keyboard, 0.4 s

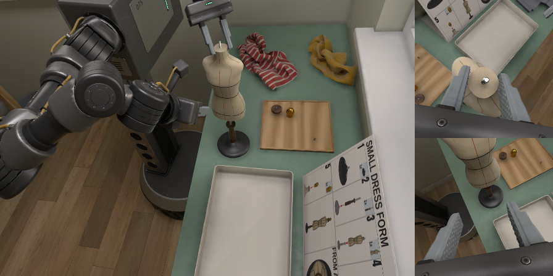R -116 541 487, 27 75 61, 91 1 -42, 59. L -39 506 655, 21 78 -59, -94 0 -34, 37. Camera 1745, -12 80 58, 99 14 0

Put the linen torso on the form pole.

L> d1 f8 x9
